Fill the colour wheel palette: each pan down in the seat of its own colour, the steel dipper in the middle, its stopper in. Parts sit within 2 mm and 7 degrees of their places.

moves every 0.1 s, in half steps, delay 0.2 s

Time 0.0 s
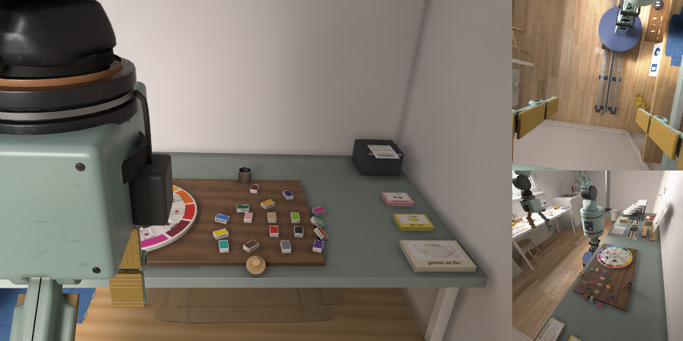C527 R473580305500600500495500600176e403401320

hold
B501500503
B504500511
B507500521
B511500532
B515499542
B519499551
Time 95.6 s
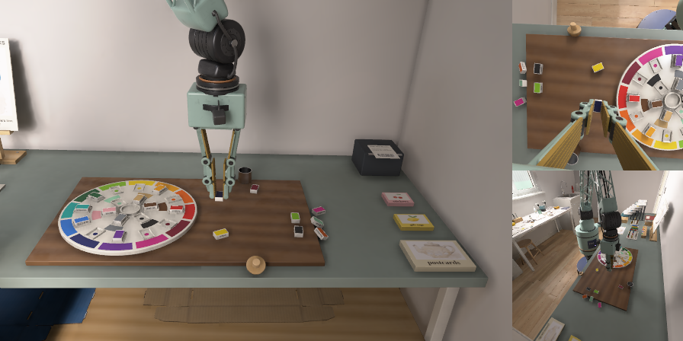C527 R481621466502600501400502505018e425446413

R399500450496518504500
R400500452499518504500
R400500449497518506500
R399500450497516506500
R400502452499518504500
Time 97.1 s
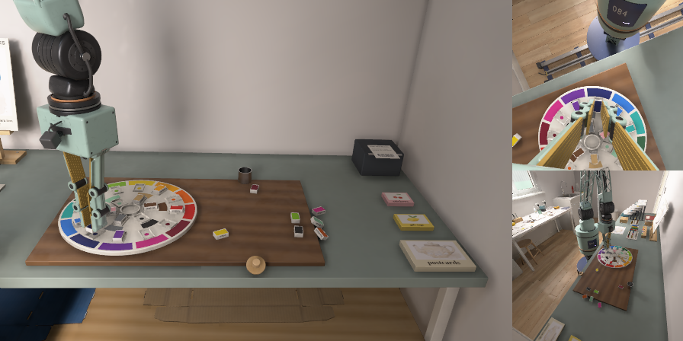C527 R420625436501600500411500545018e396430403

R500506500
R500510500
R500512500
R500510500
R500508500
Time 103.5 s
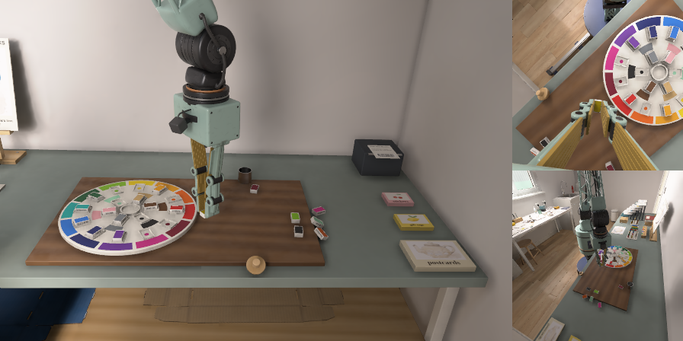C527 R477622450501600499431501572018e424441405

R424500559501464504500
R424500559503464503500
R424500559503464503500
R425500561503466503500
R425502561501466504500
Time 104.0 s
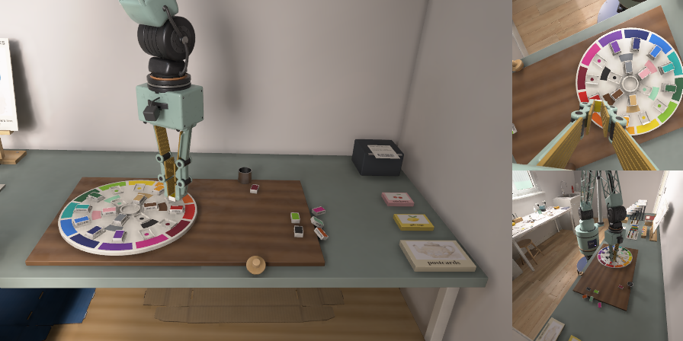C527 R456621466502600499410502544018e412440415

R430504557501464504500
R440506550501464504500
R451510539503468503500
R463512530503472503500
R477512519503478503500
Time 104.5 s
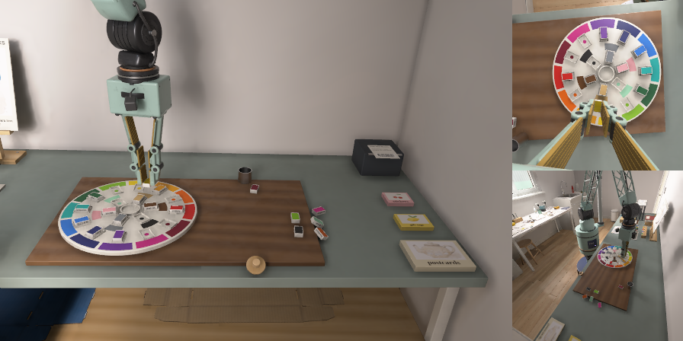C527 R437622482502600498401502513018e401441424

R487510513503486503500
R494508506
R499504501501498501500
R500502500
hold
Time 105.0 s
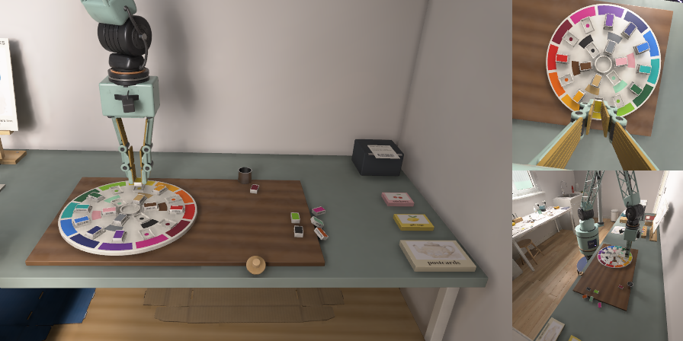C527 R431625487501600500400500495018e399443428

hold
hold
R499504499
R499508499
R499512499
R500512500
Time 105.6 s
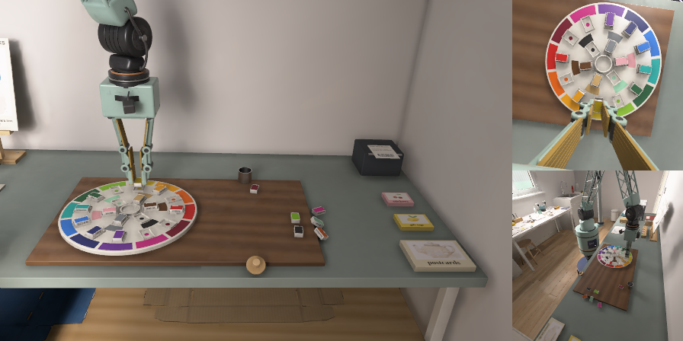C527 R431625487500600500400500495018e399443428

R500510500
R501508499
hold
R500502500
hold
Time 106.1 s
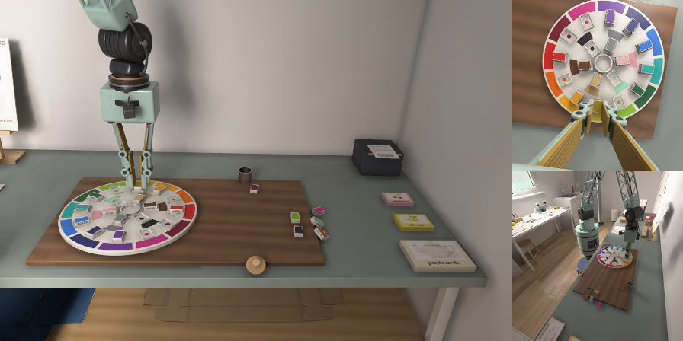C527 R431628486500600500400500495018e400445430

hold
R500500500500500500510
R500500500500500500508
hold
hold
hold
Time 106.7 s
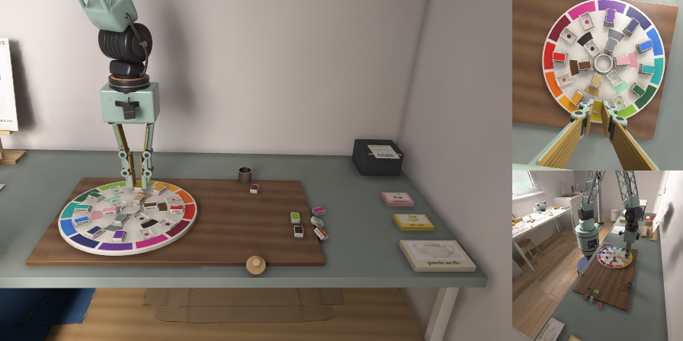C527 R431628486500600500400500495025e400445430

hold
R500490500
R500472500
R510462502500502500500
R528466503500506500500
R554478507499508501500
R578486508499508501500
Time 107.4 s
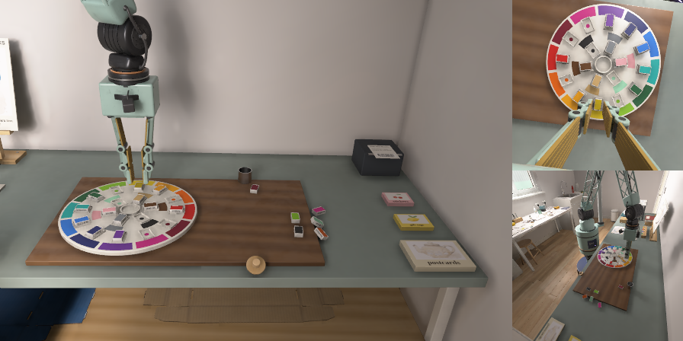C527 R431624486500600500400500495026e399442427

R592494512500508500500
R599498510501508499500
R602500510500510497500
R602502510500510497500
R600500512500508497500
